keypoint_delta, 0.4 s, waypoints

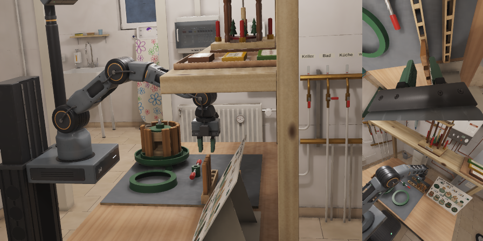R 65 480 1626, -1 100 1, 98 1 -20, 32. Base. Camera 657, -1 22 97, 100 6 0

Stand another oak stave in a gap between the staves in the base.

R503529497500501498500500499 B500500500
